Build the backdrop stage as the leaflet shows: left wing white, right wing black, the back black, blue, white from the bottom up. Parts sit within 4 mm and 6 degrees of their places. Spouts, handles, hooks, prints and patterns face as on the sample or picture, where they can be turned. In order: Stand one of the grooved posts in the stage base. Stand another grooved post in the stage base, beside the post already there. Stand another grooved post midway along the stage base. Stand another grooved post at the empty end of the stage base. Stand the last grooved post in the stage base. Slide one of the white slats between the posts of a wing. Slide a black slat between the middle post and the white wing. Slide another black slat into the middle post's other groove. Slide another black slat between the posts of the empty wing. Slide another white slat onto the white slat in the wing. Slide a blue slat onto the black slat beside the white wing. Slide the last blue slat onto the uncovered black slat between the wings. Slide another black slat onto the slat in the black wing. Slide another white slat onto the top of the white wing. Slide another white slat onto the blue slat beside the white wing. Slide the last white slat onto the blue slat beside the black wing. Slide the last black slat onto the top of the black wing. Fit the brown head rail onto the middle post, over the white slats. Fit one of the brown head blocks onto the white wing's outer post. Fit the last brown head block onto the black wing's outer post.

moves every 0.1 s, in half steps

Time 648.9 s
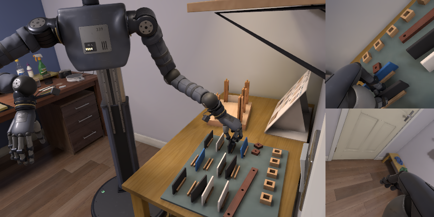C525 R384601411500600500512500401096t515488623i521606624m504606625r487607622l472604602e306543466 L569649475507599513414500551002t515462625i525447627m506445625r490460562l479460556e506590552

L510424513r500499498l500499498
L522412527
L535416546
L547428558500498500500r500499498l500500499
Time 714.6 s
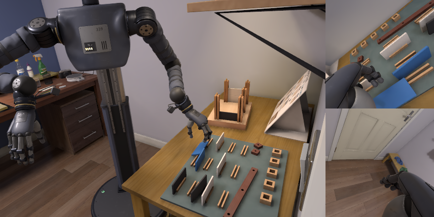C525 R384601411500600500512500401096t515488623i521606624m504606625r487607622l472604602e306543466 L531645478500600500414500552055t515488624i524418625m506418625r490460566l479461560e509580571

L508536494
L508538494
L506534495
L504530498
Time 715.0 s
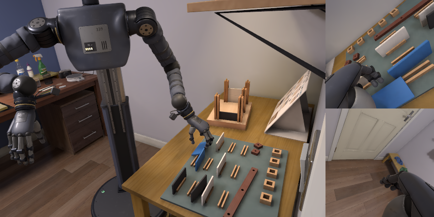C525 R384601411500600500512500401096t515488623i521606624m504606625r487607622l472604602e306543466 L532653476500600500414500551055t515488624i524418625m506418625r490460566l479461560e507582568

L500528500
L498526501
L498520501
L500512500
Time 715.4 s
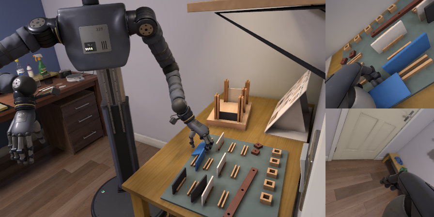C525 R384601411500600500512500401096t515488623i521606624m504606625r487607622l472604602e306543466 L532658477500600500414500551055t515488624i524418625m506418625r490460566l479461560e506584567

L500504500
hold
hold
Lt500494500i500506500m500506500
Lt500488500i500512500m500512500
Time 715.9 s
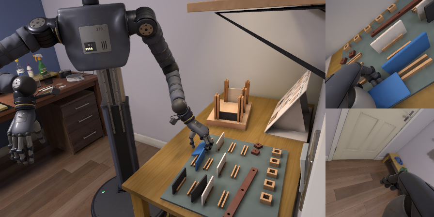C525 R384601411500600500512500401096t515488623i521606624m504606625r487607622l472604602e306543466 L532658477500600500414500551049t515485624i524422625m506421625r490460566l479461560e506584566

L502500499t500488500i500512500m500512500
Lt500489500i500512500m500512500
Li500511500m500511500
Lt500498499i500501499m500500499r500500499l500500499
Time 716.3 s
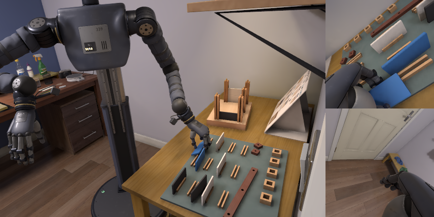C525 R384601411500600500512500401096t515488623i521606624m504606625r487607622l472604602e306543466 L532658477500600500414500551025t515476625i524436626m506436625r490460566l479461560e506584566

Lt501497498m500497499r500500497l501500497
Lt501493498i499499499m500499499
L502500499t500492499i499505500m500504500r500500497l501500497
L502500499t500494500r500500497l500500497
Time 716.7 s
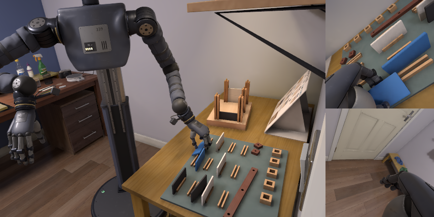C525 R384601411500600500512500401096t515488623i521606624m504606625r487607622l472604602e306543466 L532658477500600500414500551022t515473624i523435625m506436625r490460563l479461557e506584566

L502500499i500504500r500500497
Lr500499498l500499498
L504502498r500499498
Ll500499499
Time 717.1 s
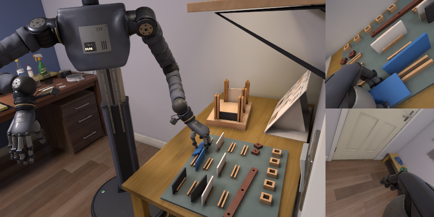C525 R384601411500600500512500401096t515488623i521606624m504606625r487607622l472604602e306543466 L532657476500600500414500551021t515473624i523437625m506437625r490459560l479460554e506584566

L504502498500500500500r499499499
hold
hold
L504502498
L504500498i500501500
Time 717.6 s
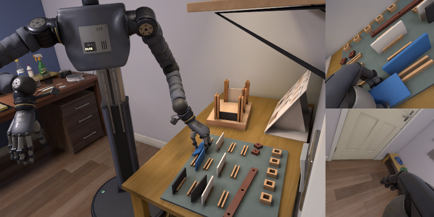C525 R384601411500600500512500401096t515488623i521606624m504606625r487607622l472604602e306543466 L533657476500600500414500551021t515473624i523437625m506437625r490459559l478460554e506584566

hold
Lt501494499
L502502499t501494499i500503500m500502500
L502500499
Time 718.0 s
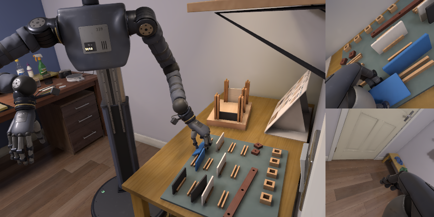C525 R384601411500600500512500401096t515488623i521606624m504606625r487607622l472604602e306543466 L533657476500600500414500551020t515472624i524436626m506438625r490459559l478460554e506584566

Li500503499
hold
hold
L500496500504500498500
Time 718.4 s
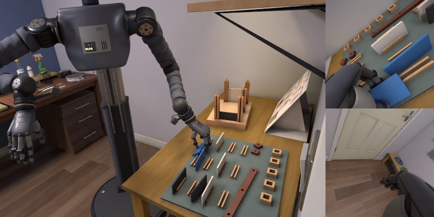C525 R384601411500600500512500401096t515488623i521606624m504606625r487607622l472604602e306543466 L533657476500600500414500551017t515471624i524438625m506439625r490459559l478460554e506584566

L498492501507500497500e508502494
L497488499512500492500t500495499i499502500m500501500
L498484496514500491500i499502500
L496482497512500492500
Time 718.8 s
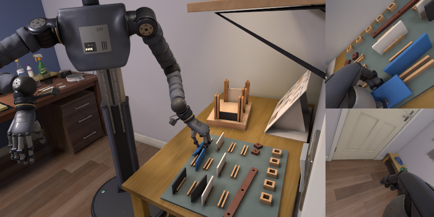C525 R384601411500600500512500401096t515488623i521606624m504606625r487607622l472604602e306543466 L533655476504600508414500551011t516466623i523440625m506440625r490459559l478460554e507585564

L496486497510500493500i500502500m500501500
L497494499507500497500t499501502i501499501m500499501r500501507l501501506
L500498500t500500501i501500500m500501500r500501506l501501505
Lt500501501i500499500m500499500r500501505l500501505
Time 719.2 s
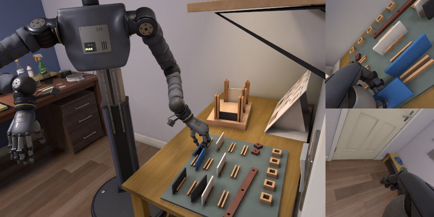C525 R384601411500600500512500401096t515488623i521606624m504606625r487607622l472604602e306543466 L532653476507599513414500551011t515466624i524440625m506440625r490460564l479461558e507586562

Lt500501500i500499500r500500502
Lt500496500i500503500m500503500
Lt500495500i500504500
Lt500495500i500505500m500504500
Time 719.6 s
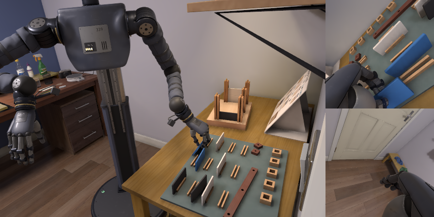C525 R384601411500600500512500401096t515488623i521606624m504606625r487607622l472604602e306543466 L532653476507599513414500551007t515464625i524442625m506441625r490460566l478461560e507586562

Lt499500500i500505500m500499500
Lt500496499i500501500m500501500
Lt501492498i499501499m500503499r500500498l501500498
Lr500500497
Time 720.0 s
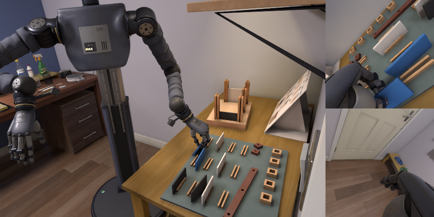C525 R384601411500600500512500401096t515488623i521606624m504606625r487607622l472604602e306543466 L532653476507599513414500551006t515463625i524443626m506442626r490460566l478461560e507586562

Li499503499m500504499l501500497
Li499504499r500500497
Lr500500497l500500497
Lm500503498
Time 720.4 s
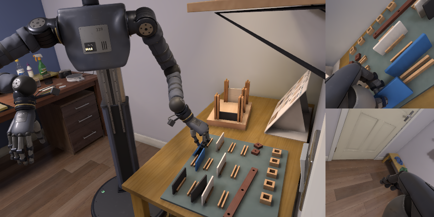C525 R384601411500600500512500401096t515488623i521606624m504606625r487607622l472604602e306543466 L532653476507599513414500551004t515462625i523443626m506442626r490460562l479461556e507586562

hold
Lr500499498l500499499
hold
hold
L500502500
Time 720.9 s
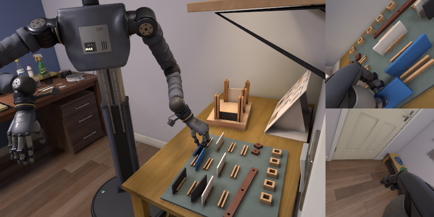C525 R384601411500600500512500401096t515488623i521606624m504606625r487607622l472604602e306543466 L532653476507599513414500551004t515462625i523444626m506442625r490459559l478460554e507586562

hold
hold
L496502502
L493502503
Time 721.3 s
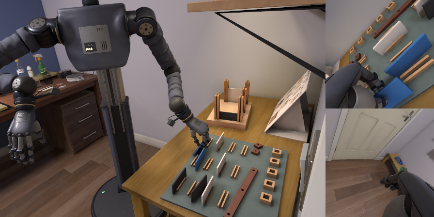C525 R384601411500600500512500401096t515488623i521606624m504606625r487607622l472604602e306543466 L532653476507599513414500551004t515462625i523444626m506442625r490459559l478460554e507586562

L489502505
L487502506
L488502508
L490502507
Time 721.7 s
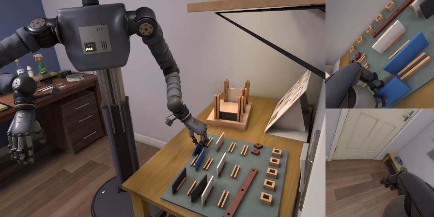C525 R384601411500600500512500401096t515488623i521606624m504606625r487607622l472604602e306543466 L530653477507599513414500551003t515461624i523444626m506443625r490459559l478460554e506586563

L489502505
L489502505
L493502503500498500500
hold
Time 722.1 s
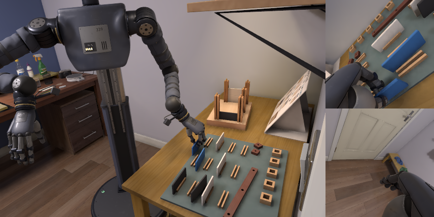C525 R384601411500600500512500401096t515488623i521606624m504606625r487607622l472604602e306543466 L528653478507599513414500551002t515461624i523444626m506443625r490459559l478460554e504586564

hold
hold
L500482500
L502460504
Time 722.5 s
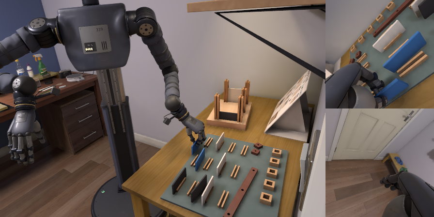C525 R384601411500600500512500401096t515488623i521606624m504606625r487607622l472604602e306543466 L528650478507599513414500550003t515461624i523444626m506443625r490459559l478460554e504586564

L513438514e525478521
L526426528
L543428549
L556440564501498502500
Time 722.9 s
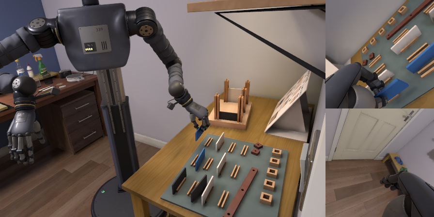C525 R384601411500600500512500401096t515488623i521606624m504606625r487607622l472604602e306543466 L535635486507599513414500550003t515461624i523444626m506443625r490459559l478460554e510578572

L565452573
L568458574
L569462576501498502500
L568462574e483442554
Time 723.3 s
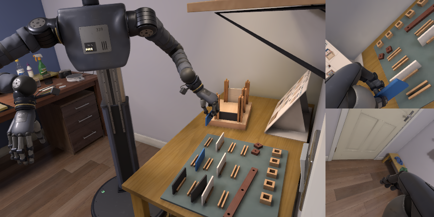C525 R384601411500600500512500401096t515488623i521606624m504606625r487607622l472604602e306543466 L550626503505599513413498549003t515461624i523444626m506443625r490459559l478460554e515562586

L569464576502498499500e453468546
L570464578502498499500e442484536
L570462578e446492525
L571462575500498500500e453498518
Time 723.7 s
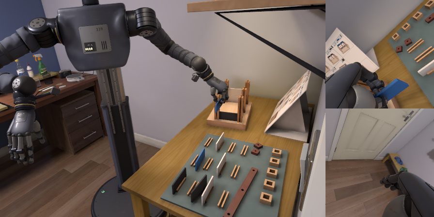C525 R384601411500600500512500401096t515488623i521606624m504606625r487607622l472604602e306543466 L565618519505599514412498548003t515461624i523444626m506443625r490459559l478460554e504557594

L571466575e464506508
L572466574502498499500e474512501
L572466574e484518494
L572466574500498500500e493524486
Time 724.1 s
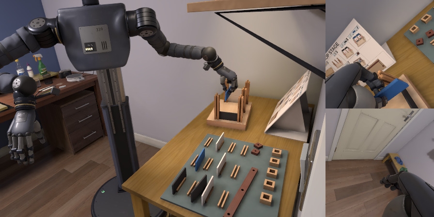C525 R384601411500600500512500401096t515488623i521606624m504606625r487607622l472604602e306543466 L581610535505599514412497547003t515461624i523444626m506443625r490459559l478460554e498559595

L572466574e503530479
L574466573502498499500e516532473
L576468573e528534465
L576470573e540528463
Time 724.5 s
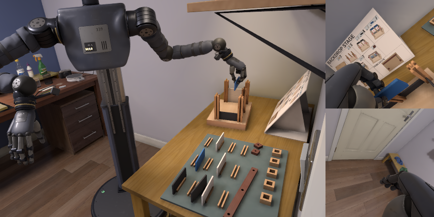C525 R384601411500600500512500401096t515488623i521606624m504606625r487607622l472604602e306543466 L597603552504599514411497546002t515461624i523444625m506443625r490459559l478460554e501566589

L574472573501498502500e550502479
L572476570e555478494
L565488563
L552506551
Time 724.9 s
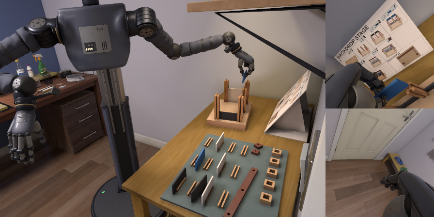C525 R384601411500600500512500401096t515488623i521606624m504606625r487607622l472604602e306543466 L612600566503599514411496545002t515461624i523444625m506443625r490459559l478460554e512563586

L531522529
L512528512502498499500
L501520502
hold
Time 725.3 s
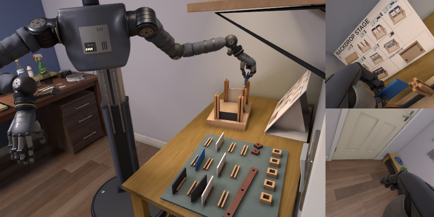C525 R384601411500600500512500401096t515488623i521606624m504606625r487607622l472604602e306543466 L615604568503599515411496544002t515461624i523444625m506443625r490459559l478460554e515563585

hold
hold
L500512500499500494500
L498522501498500490500
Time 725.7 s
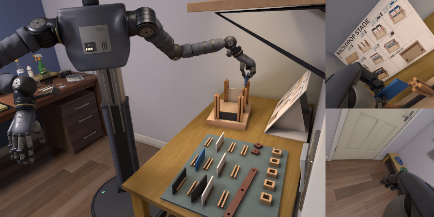C525 R384601411500600500512500401096t515488623i521606624m504606625r487607622l472604602e306543466 L615606569506599515410498544002t515461624i523444625m506443625r490459559l478460554e514564585

L498524501497500493500
L498518501
L500516500
L500516500
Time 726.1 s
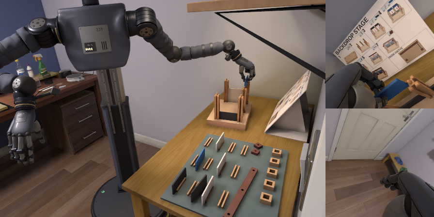C525 R384601411500600500512500401096t515488623i521606624m504606625r487607622l472604602e306543466 L614610569508599513410501544002t515461624i523444625m506443625r490459559l478460554e512567584

L500510500m500501500r500499499l501499499
hold
hold
hold
hold
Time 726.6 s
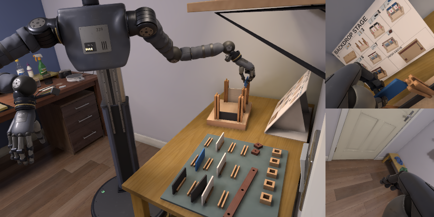C525 R384601411500600500512500401096t515488623i521606624m504606625r487607622l472604602e306543466 L614611569508599513410501544003t515461624i523444626m506443625r490458559l479459553e512567583

hold
L500498500
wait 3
L500520500501500497500
L500542500503498496500
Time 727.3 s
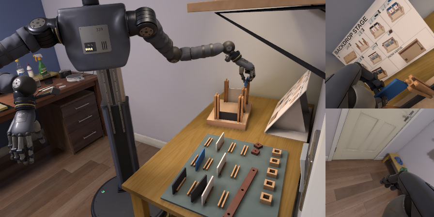C525 R384601411500600500512500401096t515488623i521606624m504606625r487607622l472604602e306543466 L615612569509599514410502544003t515461624i523444626m506443625r490458559l479459553e511568583

L498562501
L498570501501498497500
L498570501
L500562500
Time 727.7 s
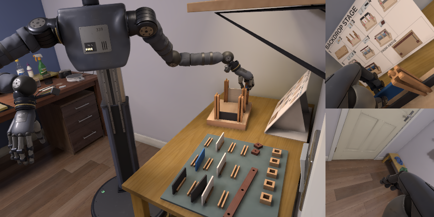C525 R384601411500600500512500401096t515488623i521606624m504606625r487607622l472604602e306543466 L614627569510598515410503543003t515461624i523444626m506443625r490458559l479459553e510573579

L500544500
L500528500
L500512500
hold
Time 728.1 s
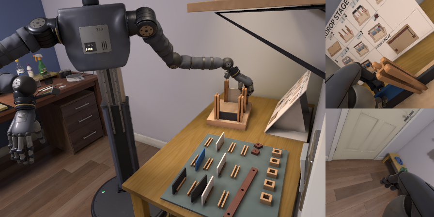C525 R384601411500600500512500401096t515488623i521606624m504606625r487607622l472604602e306543466 L615634569510598515410503543003t515461624i523444626m506443625r490458559l479459553e511574576

hold
hold
Lt501498499i500502499
L500498500t499500500i500501500m500501500
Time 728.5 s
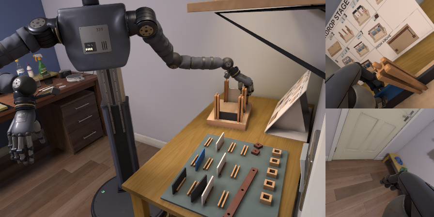C525 R384601411500600500512500401096t515488623i521606624m504606625r487607622l472604602e306543466 L614634569510598515410503543003t515462624i523444625m506443625r490458559l479459553e511574576

L500496500t500501500i500498500m500498500
L500492500t500503500i500497500m500497500
L500478500t500504500i500495500m500495500
L498460501t500509500i500492500m500492500r500500502l500501501
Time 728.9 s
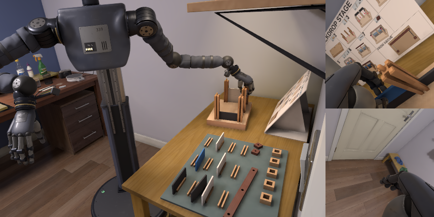C525 R384601411500600500512500401096t515488623i521606624m504606625r487607622l472604602e306543466 L615630569510598515410503543011t515465625i523440625m507439625r490458559l479459553e511574577

L498432501t500509500i500492500r500500503l500502503
L500412500r500500504
L499402498l501502503
L494408492r500500502l501501502e502478519
